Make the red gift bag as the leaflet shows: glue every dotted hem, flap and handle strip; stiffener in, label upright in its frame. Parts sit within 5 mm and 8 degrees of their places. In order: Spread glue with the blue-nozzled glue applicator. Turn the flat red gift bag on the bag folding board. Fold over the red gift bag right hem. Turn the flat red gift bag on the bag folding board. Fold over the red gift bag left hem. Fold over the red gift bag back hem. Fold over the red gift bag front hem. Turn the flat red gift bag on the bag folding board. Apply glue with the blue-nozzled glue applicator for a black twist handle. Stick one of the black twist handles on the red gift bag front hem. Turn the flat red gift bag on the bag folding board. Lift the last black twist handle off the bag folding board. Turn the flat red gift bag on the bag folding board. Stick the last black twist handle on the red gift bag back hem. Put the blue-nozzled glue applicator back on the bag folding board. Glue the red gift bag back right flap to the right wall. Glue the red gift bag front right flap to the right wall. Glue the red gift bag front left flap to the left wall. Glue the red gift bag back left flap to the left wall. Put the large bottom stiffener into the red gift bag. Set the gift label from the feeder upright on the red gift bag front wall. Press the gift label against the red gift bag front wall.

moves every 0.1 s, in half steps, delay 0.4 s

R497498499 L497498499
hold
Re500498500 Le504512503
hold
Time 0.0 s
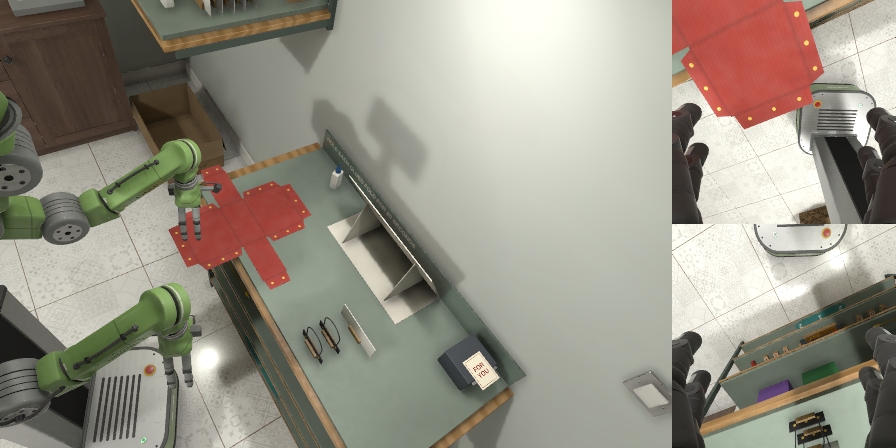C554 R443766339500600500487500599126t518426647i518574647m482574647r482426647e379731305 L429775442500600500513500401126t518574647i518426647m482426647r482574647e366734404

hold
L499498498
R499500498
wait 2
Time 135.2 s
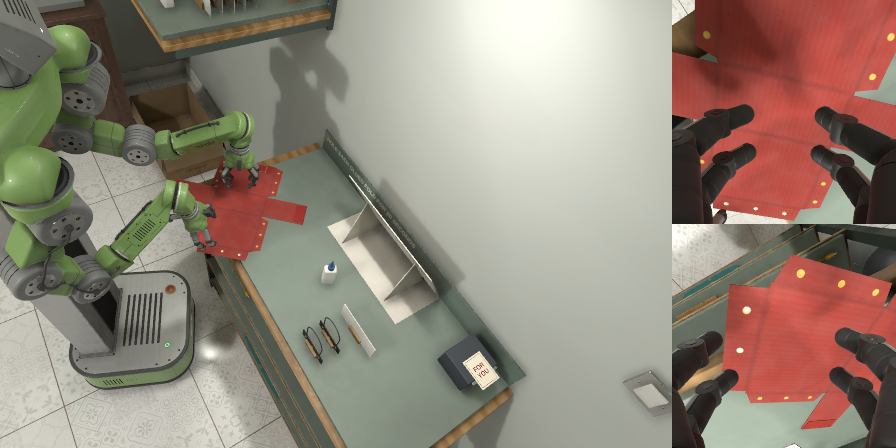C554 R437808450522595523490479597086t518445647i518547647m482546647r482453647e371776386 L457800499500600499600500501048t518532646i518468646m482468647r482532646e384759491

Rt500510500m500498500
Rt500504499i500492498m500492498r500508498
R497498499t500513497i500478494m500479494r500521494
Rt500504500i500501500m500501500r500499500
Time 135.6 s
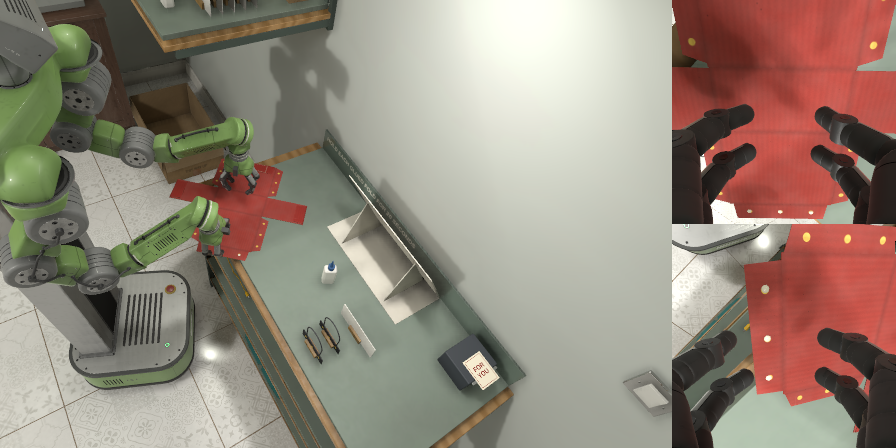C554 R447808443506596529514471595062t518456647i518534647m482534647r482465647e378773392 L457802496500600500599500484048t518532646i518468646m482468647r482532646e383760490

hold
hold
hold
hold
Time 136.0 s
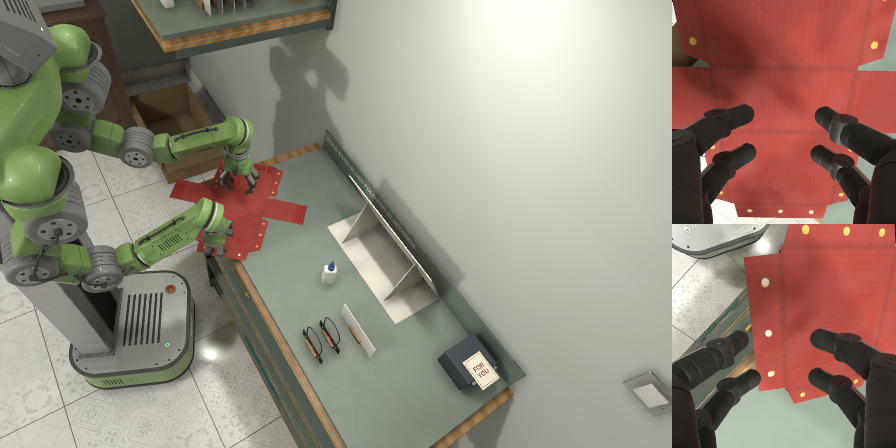C554 R448807442504596529515471595042t518467646i518525645m482525645r482475645e380773392 L456801496500600500599500485048t518532646i518468646m482468647r482532646e383760490

hold
Lt500506500i500494500m500494500r500506500
R500500500 Lt500511500i500489500m500488500r500511500
Lt500516500i500484500m500484500r500516500
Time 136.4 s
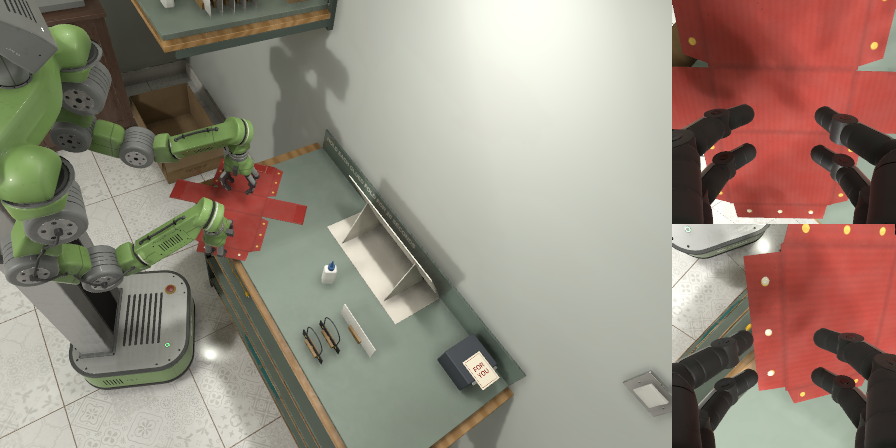C554 R448808442504596528515471595048t518468647i518532646m482532646r482469646e380773392 L456801496500600500599500485048t518532646i518468646m482468647r482532646e383760490

Lt500517500i500482500m500482500r500518500
Lt500515500i500482500m500482500r500518500
Lt500516501i500482500m500482500r500518500
Lt500515501i500483500m500485500r500517500
Lt500517499i500482498m500486499r500518498
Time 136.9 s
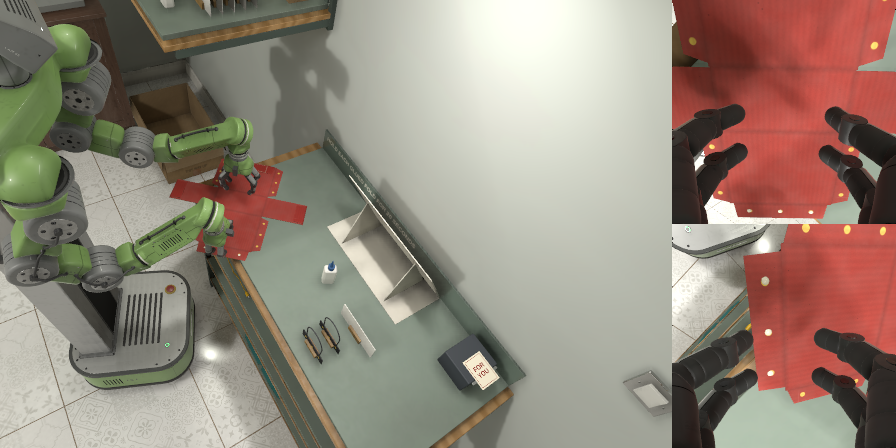C554 R448808442504596528515471595048t518468647i518532646m482532646r482468646e380773393 L456801496500600500599500485068t518543646i518458647m482458647r482542647e383760490

Lt500517495i500483495m500482495r500517495
Lt500515492i500483491m500481491r500517491
Lt500517489i500482489m500480488r500518489
Lt500519486i500480487m500480487r500520487
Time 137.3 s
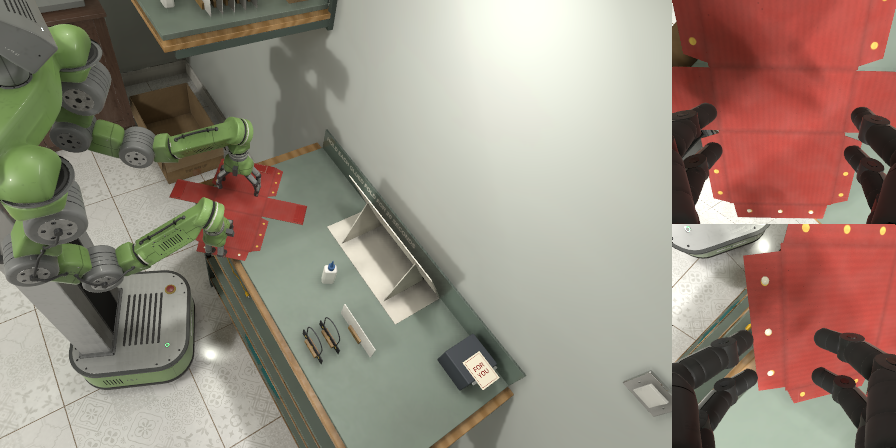C554 R448808442504596528515471595048t518468647i518532646m482532646r482468646e380773393 L456801496500600500599500485113t518564647i518435647m482435647r482565647e383760490

Lt500516488i500484490m500484490r500516490
Lm500490493
Li500496497r500504497
Lm500499499
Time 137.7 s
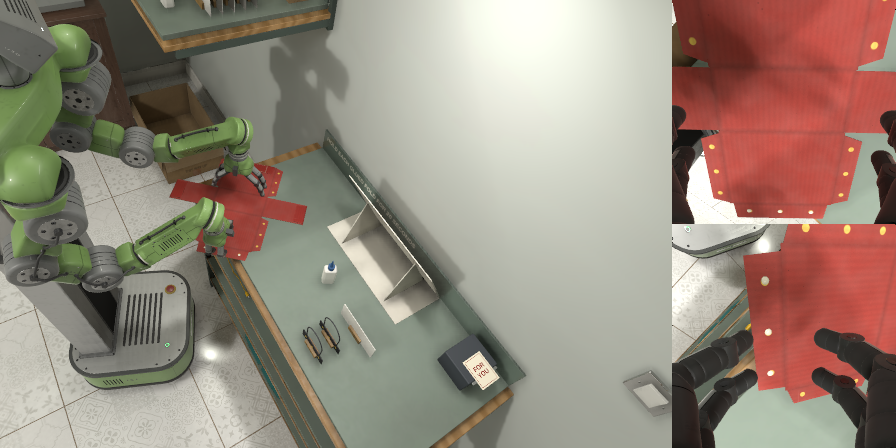C554 R448808442504596528515471595048t518468647i518532646m482532646r482468646e380773393 L456801496500600500599500485126t518585639i518414639m482414639r482586639e383760490

L497524499
R498500501502500499500 L497560499
L497584499
L496590497
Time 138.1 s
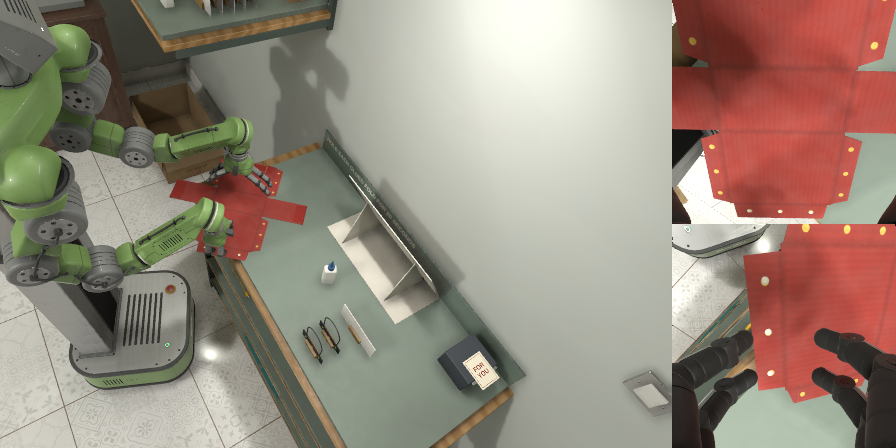C554 R448808442504596528515471595048t518468647i518532646m482532646r482468646e380773393 L456801496500600500599500485126t518601627i518398629m482398629r482602629e383760490

L495574498
R497498499 L496552500
L498532501
L499522498
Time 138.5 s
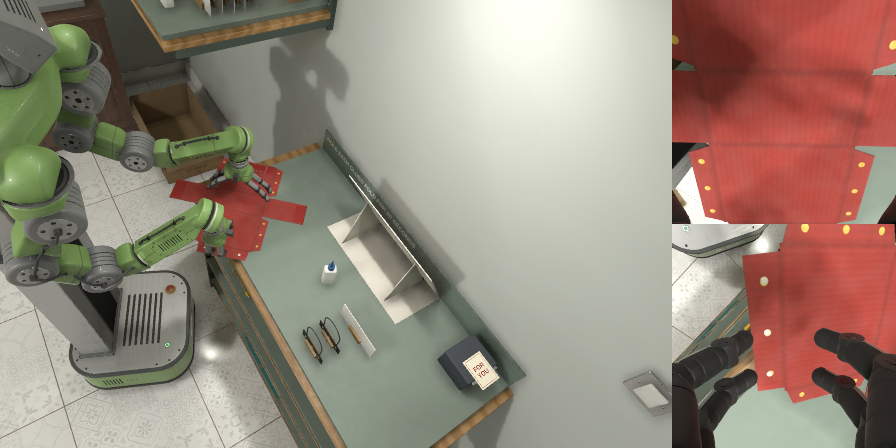C554 R448808443505596529515470594048t518468647i518532646m482532646r482468646e380773392 L456812496499600500599501485126t518601627i518398628m482398628r482603628e382766490

L499514498502500499500
L497514499
Li500501501r500499501
hold
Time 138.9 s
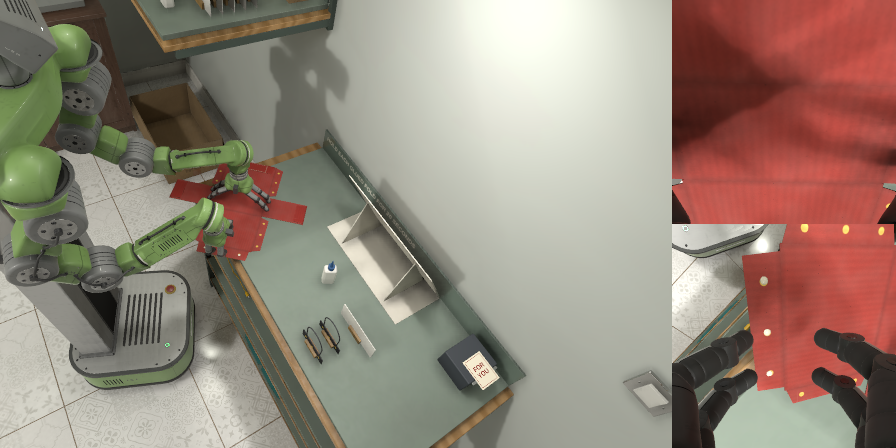C554 R448808443505596529515470594048t518468647i518532646m482532646r482468646e379773392 L456825496499600500599500485126t518601627i518397628m482398628r482603628e380771490

Li500502502m500502502
hold
Li500503502m500503502r500498501
Lr500498502
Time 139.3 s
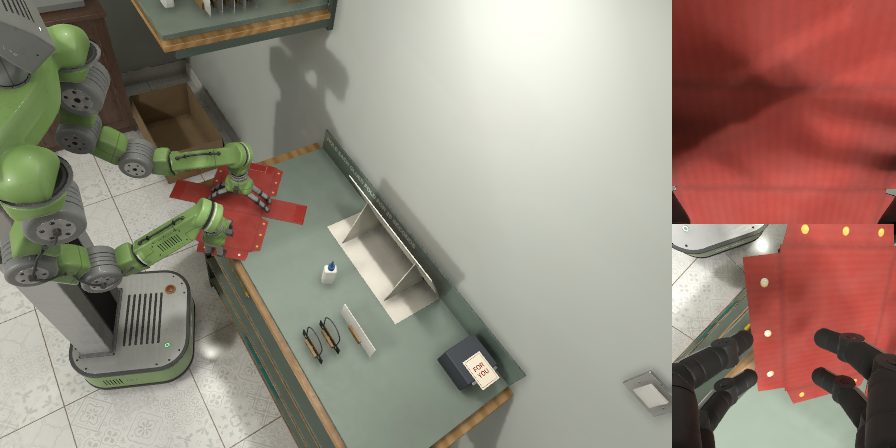C554 R448808442505596529515470594048t518468647i518532646m482532646r482468646e380773392 L456826496500600500599500485126t518601627i518396627m482396627r482603628e380772490

Li500504503m500504503r500498502
R500512500 L496512500494500501500
R500530500 L498510501482500501500
R500542500 L498508501474500503500r500496503
R499546498 L497506502472500504500
R499544498 L497506502471500502500t501499500
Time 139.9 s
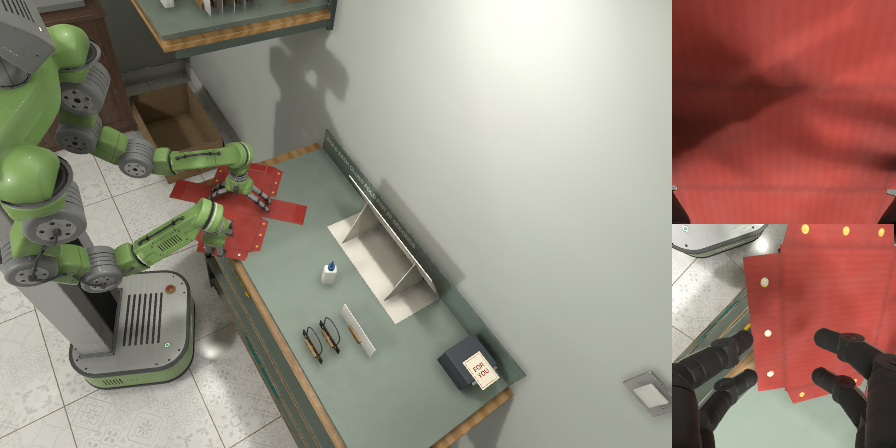C554 R448808442505595529515470594048t518468647i518532646m482532646r482468646e380773392 L456826496500600500599500484126t518602627i518397628m482397628r482604627e380772490

R498536501 L497506502471500502500m500499499r500501499
R498526501 L497506502479500503500t501499500i500504503m500498499
R500518500
R502508508497500499500 L496510500496500500500m500499499r500502499
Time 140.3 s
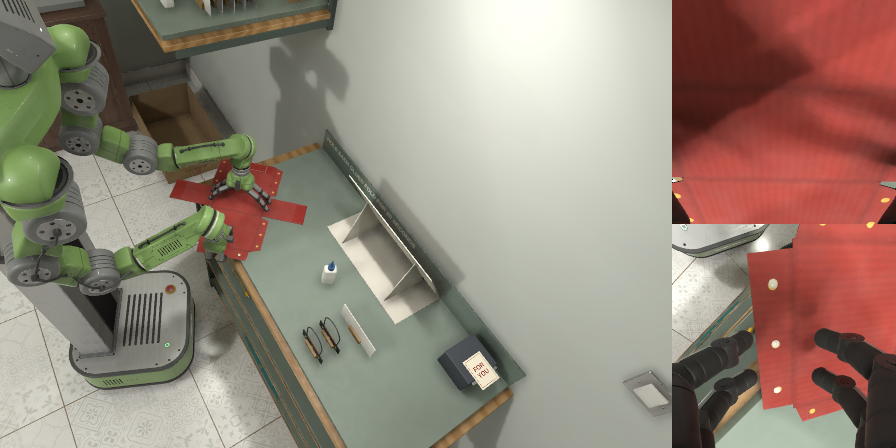C554 R448817442505596529515470594048t518468647i518532646m482532646r482468646e378776392 L456825496497599483599500485126t518602627i518397628m482400630r482600630e382770492

R502500520494500501500 Li500505504
R501494527481500503500
R504490528466500505500
R504486528456500506500 Li500506504
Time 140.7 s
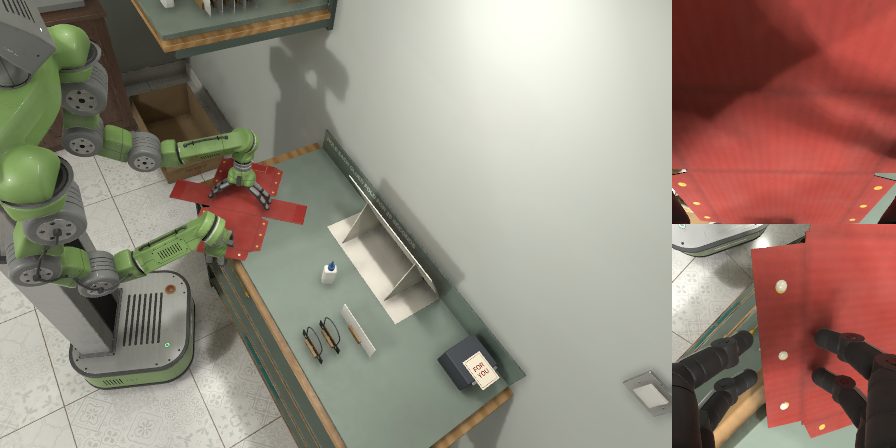C554 R448822442505596529515471594048t518468647i518532646m482532646r482468646e377777391 L456825496496596473599500485126t518601627i518397628m482398629r482601629e385769494

R504484528454500507500
R504484528454500507500t500503499
R503484526454500507500 L496510500t502500500i500506504
R504488528466500505500t500503499
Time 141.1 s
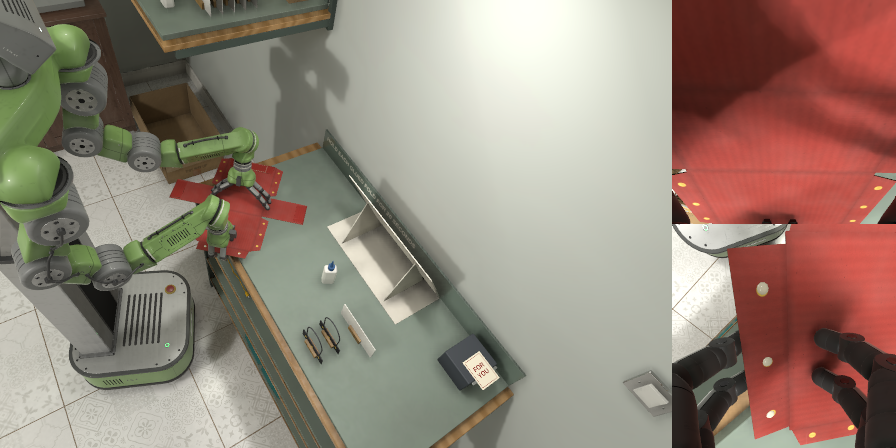C554 R448821447502599511515488598050t518466647i518532646m482532646r482468646e384775396 L456825495496596473599500485126t518601627i518396628m482399629r482603628e385769494

R504492532485500502500
R504500532502500499500t500502500 Lt502500500
R503504530514500497500 Li500506504
R502506524529500495500
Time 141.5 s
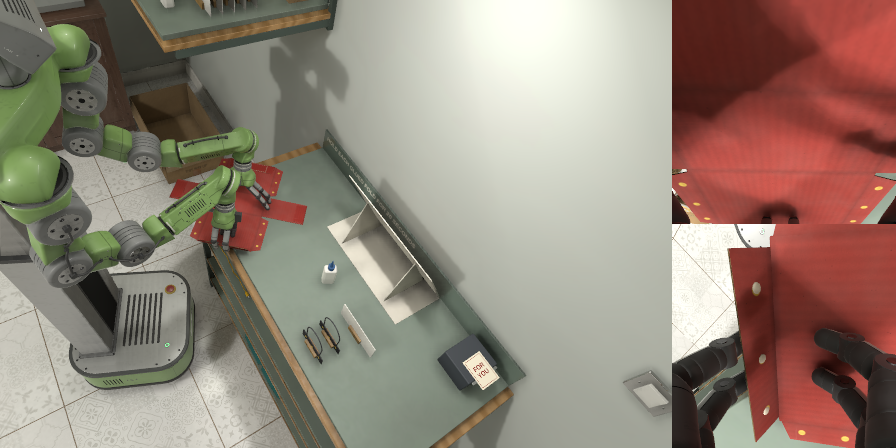C554 R449818451496597478515522596048t518468646i518532646m482532646r482468646e396767410 L456825496496596473599500485126t518601627i518397628m482399629r482603628e385769494

R503508517540500494500
R502506508540500494500
R500504504534500495500 Lt501500500
R499502503528500496500t500499500
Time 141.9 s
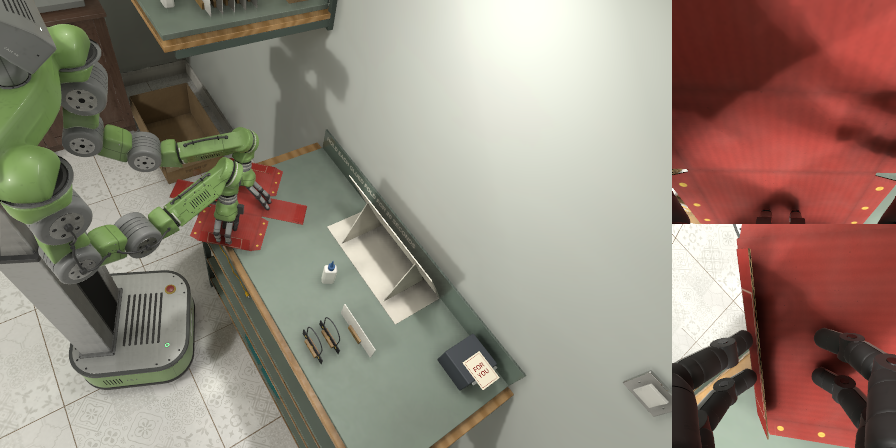C554 R450818458497598481515519597048t518468646i518532646m482532646r482468647e399764415 L456825496496596473599500485126t519601627i518397628m482399629r482603628e385769494

R498502501523500496500
R500500500515500498500r500501500
hold
R501502502
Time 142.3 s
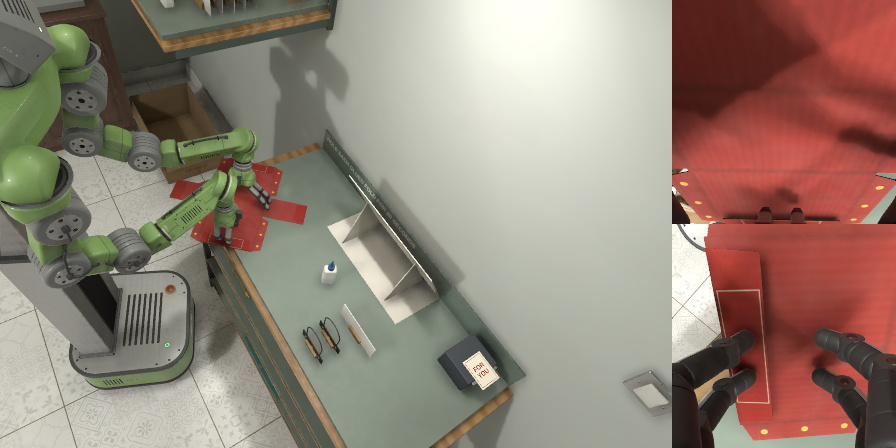C554 R450819460502600508515492598047t518469646i518532646m482532646r482467647e393771407 L456825496495596473599500485126t519601627i518398628m482399629r482603628e385769494

hold
hold
Lt501499500
R498506501r500502500
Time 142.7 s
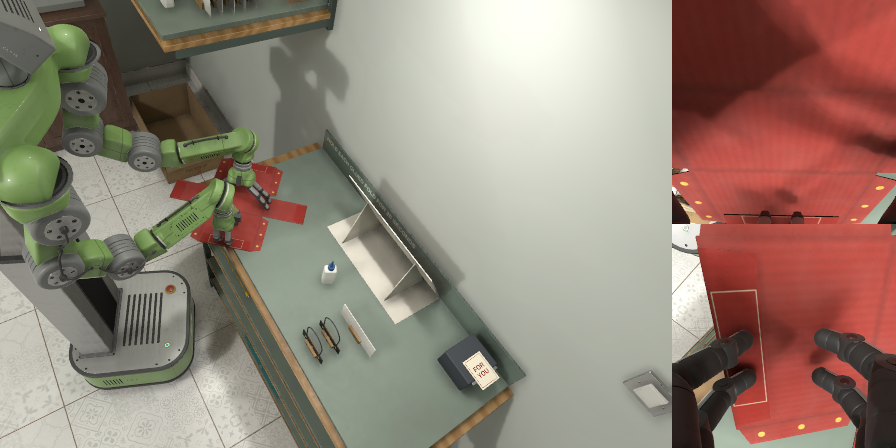C554 R451819460503598517515483597048t518469646i518532646m482532646r482468646e390773403 L456825496495596473599500485126t519602627i518398629m482399629r482603628e385769494

hold
Rr500502501
hold
Rt500499501r500501501
hold
hold
Rt500499500 Li500505504
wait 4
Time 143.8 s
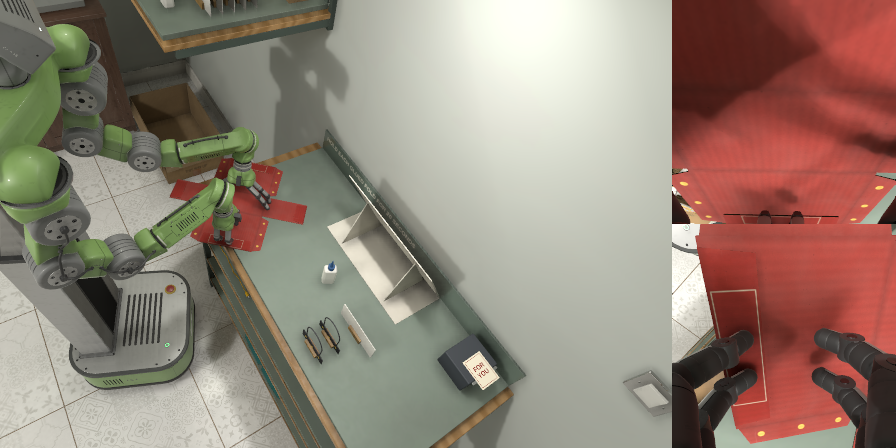C554 R451819461503599517515483597048t518468647i518532646m482532646r482468647e391773403 L456825496496596473599500485126t519601627i518397628m482399629r482603628e385769494

hold
Rt500499500
Lt500500501i500507505
hold
Rt500499500
Lt501499501
hold
hold
Rt501499500 Lt501498501
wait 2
Rt500499501
hold
Rr500500499 Lt501498501
Rt499500500
hold
Rr500499500 Li500506504
R500506500502500499500
hold
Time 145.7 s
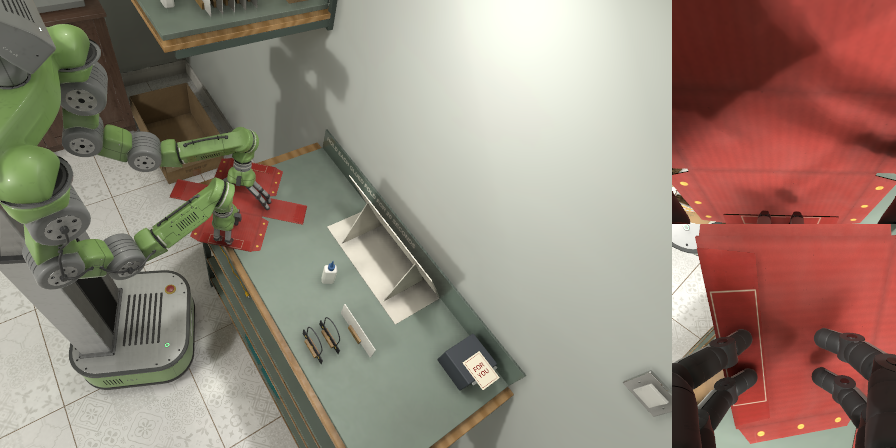C554 R451819461503599517515483597049t519467647i518532646m482532646r482469646e391773403 L456825496495596473599500485126t518601627i518398629m482399629r482603628e385769494

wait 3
Lt502499501
Rt500500501
hold
R501506502 Li500505504
Lt501498501
Rt500501500
hold
hold
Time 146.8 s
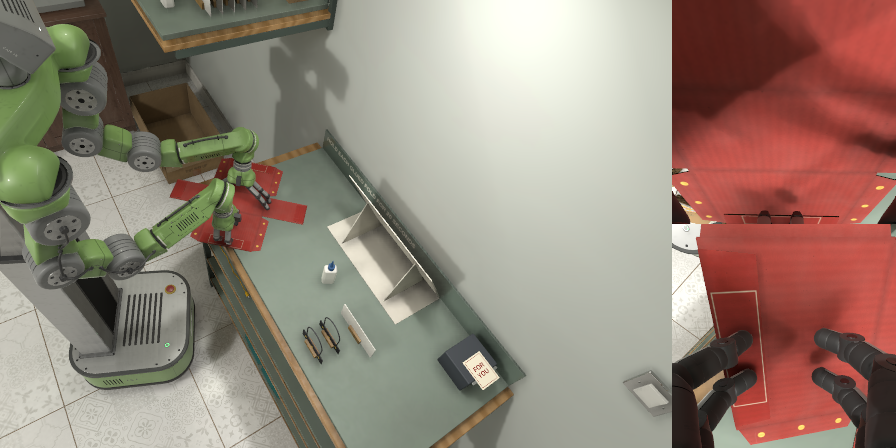C554 R450819461503599517515483597048t519468647i518532646m482532646r482468646e390773403 L456825496495596473599500485126t519601627i518398629m482399629r482603628e385769494

Lt500499501i500506505
hold
Li500507505
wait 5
Lt501498501
hold
Rt499501500
hold
hold
hold
Rt500501501
Rr500500501
hold
hold
hold
Rt500499500
hold
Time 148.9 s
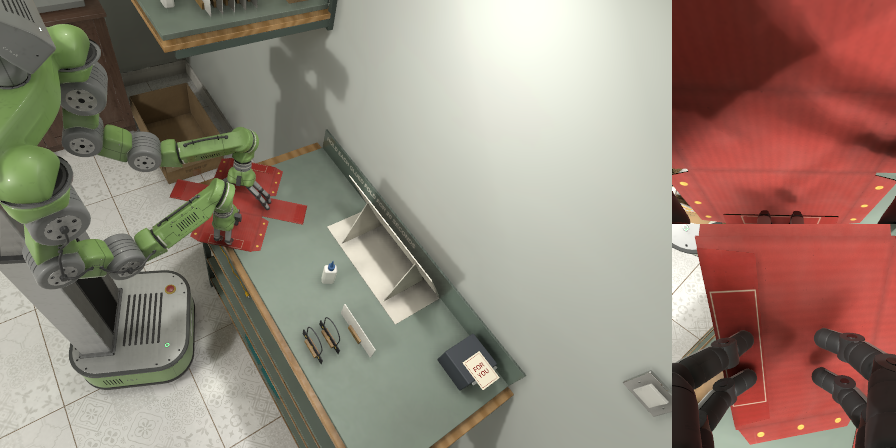C554 R451819461503599517515483597047t518469647i518532646m482532646r482468647e391773403 L456825496496596473599500485126t518601627i518398628m482399629r482603628e385769494

hold
hold
Rr500501500
hold
hold
hold
hold
Rt501499500
hold
Li500507505
hold
hold
hold
hold
Rt500499500
hold
hold
Rt499498501
Lt500499501
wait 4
Lt501499502
hold
Lt501498502
Li500506505
Rr500499500
Rt500499501 Lt502497501
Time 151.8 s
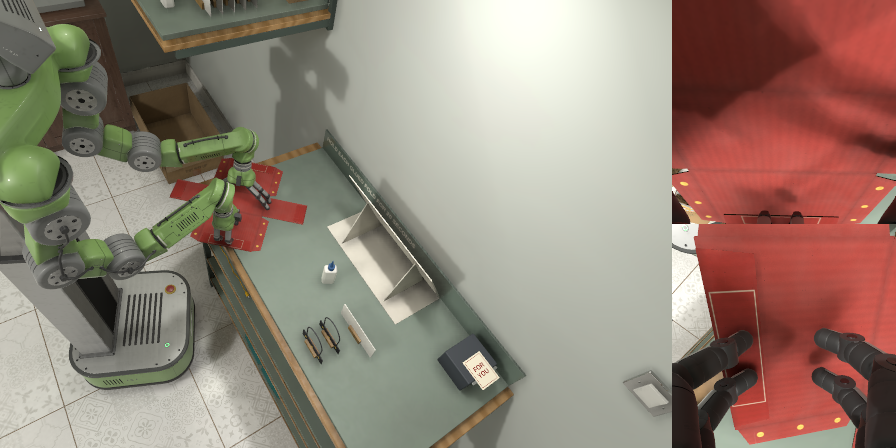C554 R451819461503598517515483597048t518468647i518532646m482532646r482468647e391773403 L456825496495596473599501485126t518602627i518398629m482399629r482603628e385769494

hold
hold
hold
Rt500498500 Li500508506
hold
Lt500499501
Li500508506
hold
Rr500501500 Li500508506
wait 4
Rr500501501
hold
hold
Li500508506
hold
hold
Rt501498501
hold
Li500509506
hold
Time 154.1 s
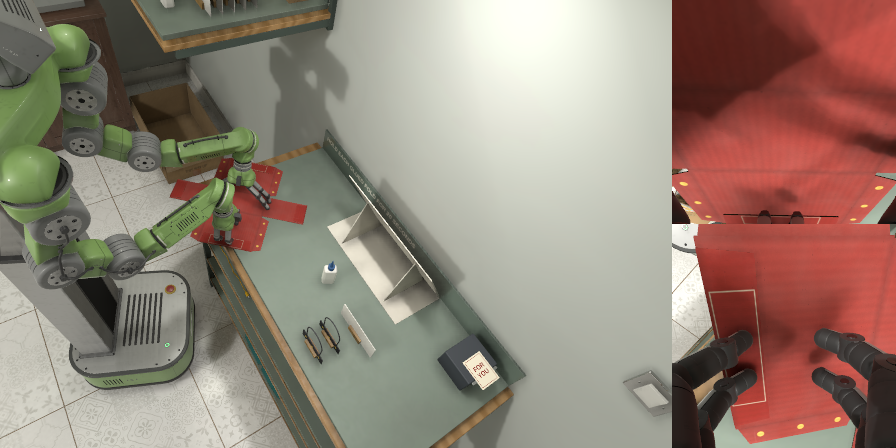C554 R451819461503598517515483597048t519468647i518532646m482532646r482468647e390773403 L456825496496596473599500485126t518601627i518397628m482399629r482603628e385769494

hold
Lt501498502i500508506
Rt500498500
Rr500500499
hold
Li500508506
Rt499499501 Lt501497502
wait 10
Rt500498500
Li500507506
Lt501497502
Rt501498501 Li500508506
hold
Li500509507
hold
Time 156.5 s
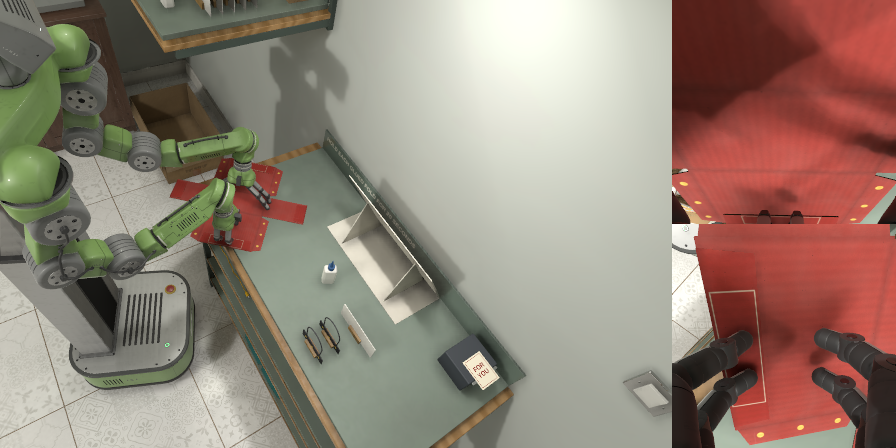C554 R451819461503598517515483597048t518468646i518532646m482532646r482469646e391773403 L456825496496596473599500485126t518601627i518397628m482399629r482603628e385769494

Rt500498501
Lt501498502i500509507
hold
hold
hold
hold
hold
Li500510507
Rt499498500
hold
hold
Rt500498501 Lt501497502
hold
Li500508506
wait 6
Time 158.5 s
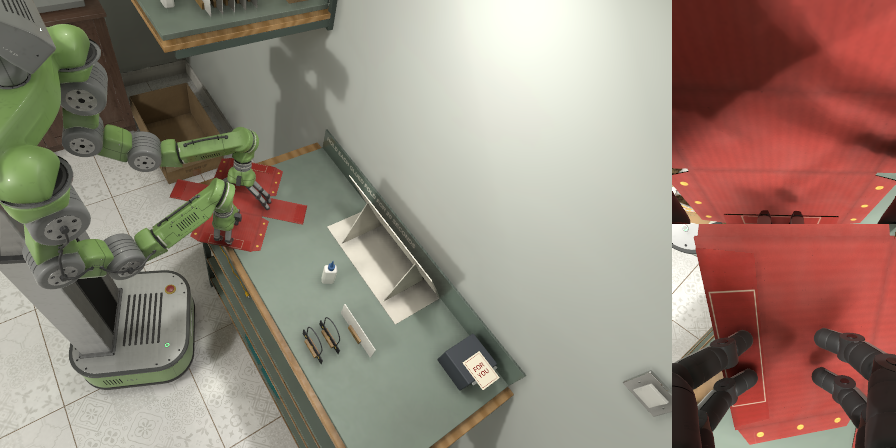C554 R451819461503599517515483597048t518468647i518532646m482532646r482469646e391773403 L456825496496596473599500485126t518601627i518398628m482399629r482603628e385769494

hold
hold
hold
hold
Rt500499501 Lt500497502
hold
hold
hold
hold
Lt501497502
hold
Rt500498500
hold
hold
hold
hold
hold
hold
Lt501498502
hold
hold
Rt500498501
hold
hold
hold
hold
hold
hold
Lt501497502
hold
hold
hold
Rt500499501
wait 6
Rt500498500
hold
hold
hold
hold
Lt501497503
hold
hold
hold
Rt500498501
hold
hold
R499502498 L497506499
R499494498 L497498499
R500480500 L497484499t501497502i500508506
R498464501t501500500 L497464499497500499500
R495460491502502503500t500501499 L510450497501488502500t500500499i500502502
R493464474503506510500 L530448497504466507500t499502498i500495496
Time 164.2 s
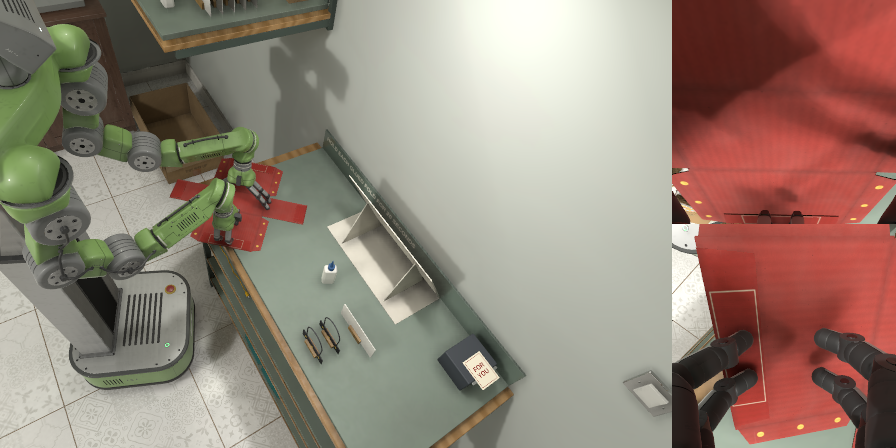C554 R451819461503598517515483597048t518468647i518532646m482532646r482469646e391773403 L456824496495596473599500485126t519601627i518398629m482399629r482603628e385769494

R490478462503508514500 L545448495508448510500i500493495
R491494459503508514500t500501500 L554448495509436511500t499502499
R494504469500506509500 L553452496509428511500
R496504484 L546456497509424511500i500499499
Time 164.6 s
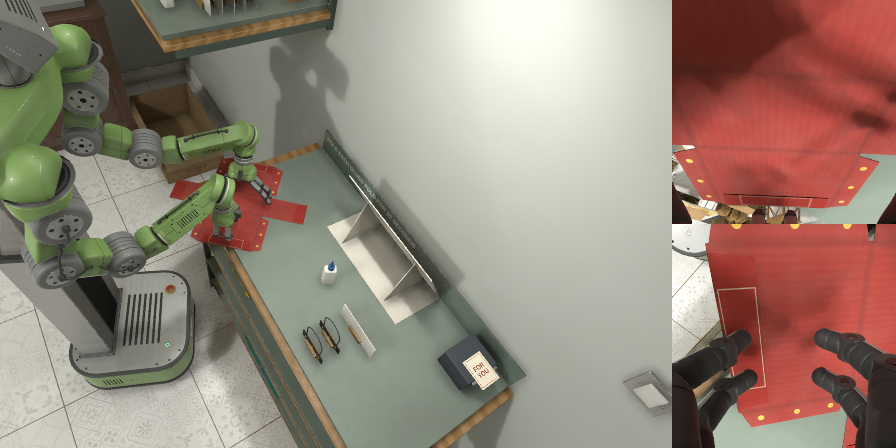C554 R450812460501598518517482597049t519467647i518532646m482532646r482469646e391771403 L458817496496596472600502492126t519599629i518404634m482399629r482603628e385766494

L537460498509424511500
R497498499500500500500 L532464496507424512500
L524470498506424510500
L519474497506424510500
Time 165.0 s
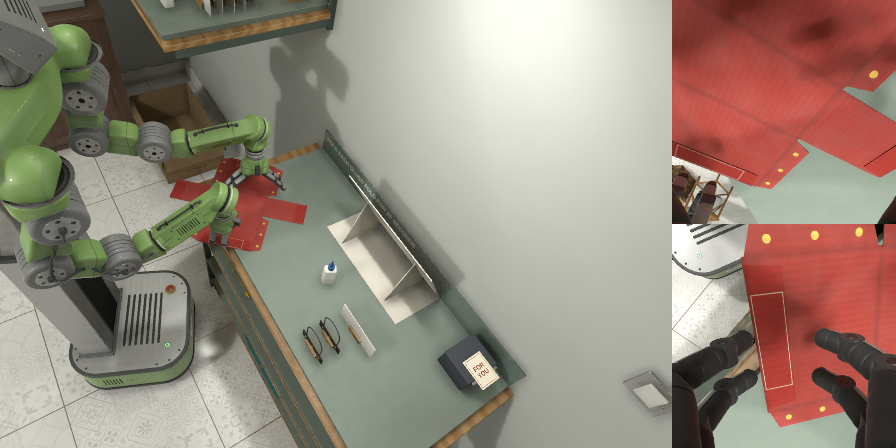C554 R449811453494598520523482596048t519468646i518532646m482532646r482469646e390769400 L469807495500597478591509540126t518601627i518398629m482399629r482603628e394758495

L512476498505424509500
L505480497505424509500
L497484499505422509500
L492486498505422509500e494494494
